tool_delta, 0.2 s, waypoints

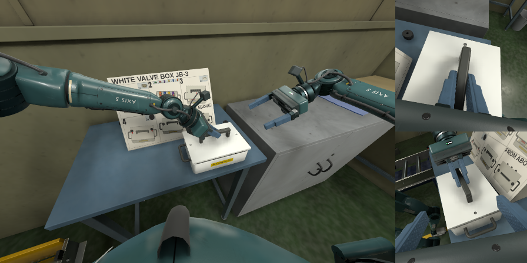R 214 256 380, -86 50 -10, -12 0 99, 110. L 69 331 370, 70 68 22, 30 0 -95, 16. Base. Head -7 41. Camera 445, 0 66 75, 100 0 0

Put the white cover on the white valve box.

R500500500499500501500 L490500509499500500484 B500500500 E499500
